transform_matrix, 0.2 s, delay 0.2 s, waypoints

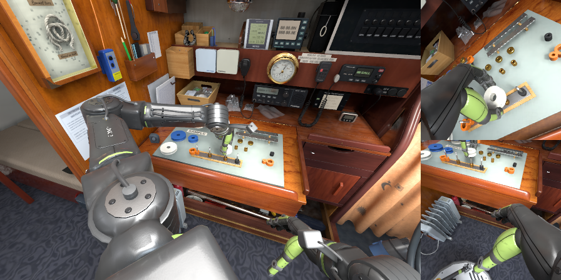R 282 141 63, -42 30 -86, 73 67 -12, 96, tips 15 -12 123, 21 106 124, 4 106 125, -13 107 122, -28 104 102. L 380 484 84, 0 0 -100, -75 -66 0, 43, tips 16 -16 125, 24 -74 125, 6 -74 125, -10 -43 56, -22 -42 51. Base. Head 59 38. Camera 64 77 529, 40 67 -62, 86 -51 0
right matrix: -0.538 0.731 -0.418 0.282 0.678 0.671 0.301 0.141 0.501 -0.122 -0.857 0.063; gripper: 0.096; thumb: 0.015 -0.012 0.123; index: 0.021 0.106 0.124; middle: 0.004 0.106 0.125; ring: -0.013 0.107 0.122; little: -0.028 0.104 0.102
left matrix: 0.662 -0.749 -0.001 0.380 -0.749 -0.662 0.004 0.484 -0.004 -0.002 -1.000 0.084; gripper: 0.043; thumb: 0.016 -0.016 0.125; index: 0.024 -0.074 0.125; middle: 0.006 -0.074 0.125; ring: -0.010 -0.043 0.056; little: -0.022 -0.042 0.051
base: 0.000 0.000 0.000
head: 1.037 0.672

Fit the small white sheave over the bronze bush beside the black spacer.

right matrix: -0.532 0.737 -0.416 0.282 0.682 0.664 0.305 0.141 0.501 -0.122 -0.857 0.063
left matrix: 0.667 -0.745 0.002 0.380 -0.745 -0.667 -0.002 0.484 0.003 0.000 -1.000 0.050; gripper: 0.029; thumb: 0.017 -0.034 0.121; index: 0.023 -0.065 0.124; middle: 0.006 -0.065 0.123
